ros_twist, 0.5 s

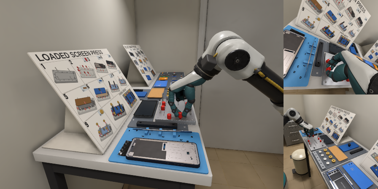R 562 -295 33, 0 0 -100, 87 -50 0, 5, tips 15 36 124, 24 57 125, 7 56 125, -10 43 56, -22 42 50. Base. Camera 651 146 240, 7 -95 -31, -100 -6 -6

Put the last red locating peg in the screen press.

twist: {linear: {x: -0.001, y: 0.000, z: -0.008}, angular: {x: 0.00, y: 0.00, z: 0.00}}
gripper: {position: 0.000}
thumb: {thumb_x: 0.000, thumb_y: 0.000, thumb_z: 0.000}
index: {index_x: 0.000, index_y: 0.000, index_z: 0.000}
middle: {middle_x: 0.000, middle_y: 0.000, middle_z: 0.000}
ring: {ring_x: 0.000, ring_y: 0.000, ring_z: 0.000}
little: {little_x: 0.000, little_y: 0.000, little_z: 0.000}
cmd_vel: {linear: {x: 0.000, y: 0.000}, angular: {z: 0.000}}
